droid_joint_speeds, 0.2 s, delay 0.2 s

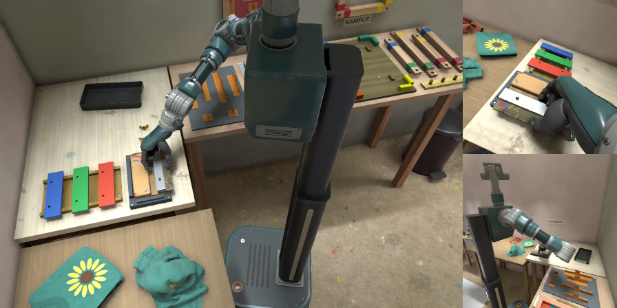R joints 37 50 -78 118 25 -40 66, 400 -14 54, -13 36 -92, 93 36 1, 26, tips 15 18 125, 15 75 126, 6 43 74, -10 40 66, -21 40 59. Torso joints 836. Base. Camera 60 687 1005, 9 -63 -77, -99 -12 -1

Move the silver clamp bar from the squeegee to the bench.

[0.00, 0.00, 0.00, 0.00, 0.00, 0.00, 0.00, 0.85, 0.000, 0.013, 0.000, 0.000, -0.018, 0.000, 0.000, 0.000, 0.000, 0.000, 0.000, 0.000, 0.000, 0.000, 0.000, 0.000, 0.000, 0.000, 0.00]
